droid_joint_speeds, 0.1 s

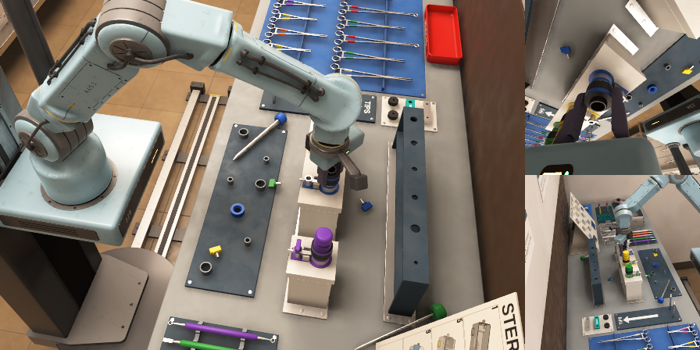R joints 18 36 27 94 -37 64 -144, 598 0 162, 0 0 -100, -61 -79 0, 35. Torso joints 575. Base. Camera 597 -623 917, -12 62 -77, 98 19 0

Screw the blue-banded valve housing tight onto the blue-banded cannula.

[-0.09, -0.03, -0.13, 0.03, 0.10, -0.05, 0.48, 0.99, 0.000, 0.000, 0.000, 0.00]
